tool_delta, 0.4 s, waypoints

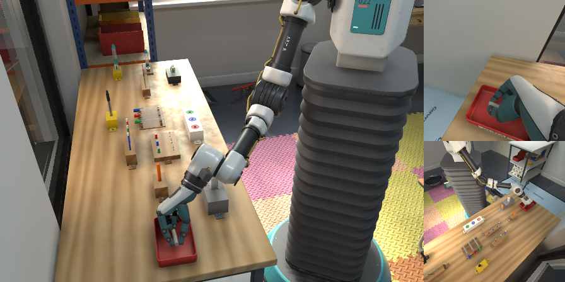R -100 768 662, 10 84 -54, -98 0 -18, 0, tips 15 35 124, 16 56 125, 7 44 65, -10 41 58, -22 41 52. Base. Camera 804, -1 57 82, 100 1 0

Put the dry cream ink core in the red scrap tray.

R494500513501504500499t499499500i500501500m500500500r500500500l500500500 B500500500
